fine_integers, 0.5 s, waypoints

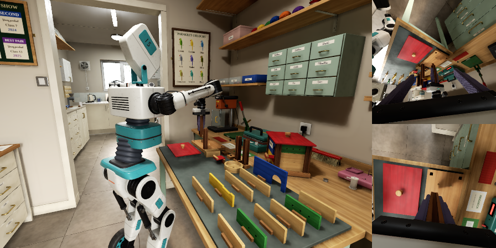R 529 -140 937, 0 0 -100, 84 -54 0, 26. L 479 137 1095, 17 -71 -68, 97 23 0, 128. Base. Camera -559 -839 1240, 77 60 -20, 62 -79 0
52928,-13980,93664,27512,15113,-80,2560,47861,13696,109464,15003,19016,-6528,12800,0,0,0

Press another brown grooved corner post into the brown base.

55061,-6069,89635,27510,15136,79,0,47848,13707,109469,14998,19003,-6548,12800,0,-2,-1
